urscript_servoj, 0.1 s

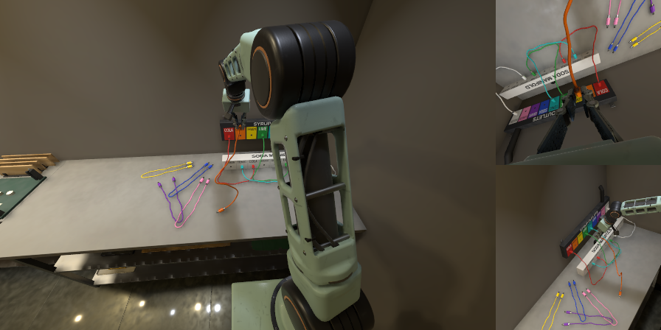R joints -19 26 -7 82 -9 48 26, 667 119 370, 44 -6 -90, 13 99 0, 14. Torso joints 416. Base. Head -4 44. Camera 2 129 756, 72 -5 -69, -7 -100 0
servoj([-0.3398, 0.4579, -0.1140, 1.4351, -0.1590, 0.8312, 0.4585])
rq_move(229)
set_torso([0.416])
set_base([0.000, 0.000, 0.0000])
set_head([-0.0690, 0.7671])

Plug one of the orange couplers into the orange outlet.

servoj([-0.3494, 0.5278, -0.1343, 1.4927, -0.1975, 0.6123, 0.4825])
rq_move(255)
set_base([0.000, 0.000, 0.0002])
set_head([-0.0661, 0.7694])
